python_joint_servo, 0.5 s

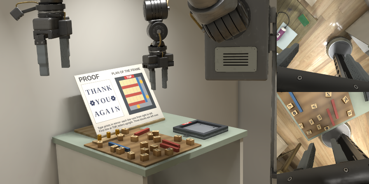R joints 119 19 -129 141 -51 -2 -111, 352 -182 278, 0 1 -100, -73 -68 0, 38. L joints -27 135 24 104 -68 35 131, 462 469 457, 0 0 -100, 0 -100 0, 110. Torso joints 905. Camera -31 1496 621, 26 -94 -21, -97 -26 -4
right.servo_j([2.074, 0.330, -2.246, 2.461, -0.890, -0.043, -1.943])
right.gripper.move(0.038)
left.servo_j([-0.472, 2.351, 0.413, 1.815, -1.185, 0.606, 2.286])
left.gripper.move(0.110)
torso.move(0.905)

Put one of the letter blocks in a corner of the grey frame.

right.servo_j([1.669, 0.644, -2.219, 2.431, -1.097, -0.384, -1.704])
left.servo_j([-0.465, 2.355, 0.414, 1.811, -1.192, 0.614, 2.281])
torso.move(0.901)
